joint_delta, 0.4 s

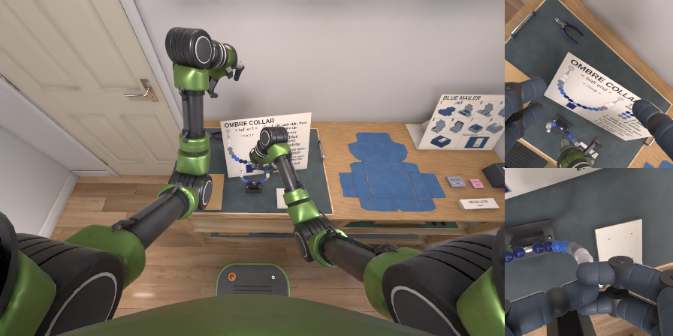R joints -18 16 87 23 -94 115, 540 -59 981, -2 -27 -96, -6 -96 27, 0, tips 0 -2 124, 12 0 125, -12 -3 123. L joints -11 37 113 20 -97 141, 665 97 1329, 41 7 -91, 56 -81 18, 72, tips 0 45 145, 12 -43 147, -12 -44 146. Torso joints 780. Base. Camera 101 2 1769, 50 0 -87, 1 -100 0

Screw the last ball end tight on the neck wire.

R503489515416603804500t500513492i500490496m500495499 L499500501499500500499t500500500i500500500m500500500 B500500500
